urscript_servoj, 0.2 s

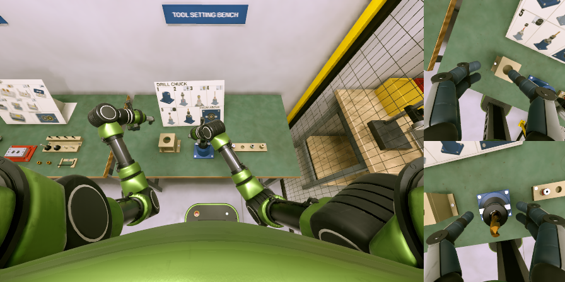R joints -32 4 100 23 -69 118, 502 53 1030, 30 -5 -95, -8 -100 3, 74, tips 0 -46 146, 12 45 147, -12 46 147. L joints 25 5 118 43 -102 95, 522 340 1137, 32 11 -94, 34 -94 0, 47, tips 0 33 146, 12 -31 146, -12 -31 147. Torso joints 824. Base. Head 0 63. Camera 96 1 1809, 45 0 -89, 0 -100 0
servoj([-0.5534, 0.0758, 1.7512, 0.3977, -1.2096, 2.0639]) # right
rq_move(105) # right
set_thumb([0.000, -0.046, 0.146]) # right
set_index([0.012, 0.045, 0.147]) # right
set_middle([-0.012, 0.046, 0.147]) # right
servoj([0.4350, 0.0842, 2.0521, 0.7516, -1.7843, 1.6515]) # left
rq_move(160) # left
set_thumb([0.000, 0.033, 0.146]) # left
set_index([0.012, -0.031, 0.146]) # left
set_middle([-0.012, -0.031, 0.147]) # left
set_torso([0.824])
set_base([0.000, 0.000, 0.0000])
set_head([-0.0003, 1.1062])

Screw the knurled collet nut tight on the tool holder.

servoj([-0.4976, 0.1372, 1.6998, 0.4824, -1.3313, 2.0966]) # right
rq_move(97) # right
set_thumb([0.000, -0.048, 0.146]) # right
set_index([0.012, 0.047, 0.147]) # right
set_middle([-0.012, 0.047, 0.147]) # right
servoj([0.4347, 0.0847, 2.0508, 0.7514, -1.7838, 1.6513]) # left
set_middle([-0.012, -0.032, 0.147]) # left
set_base([0.000, 0.000, -0.0001])
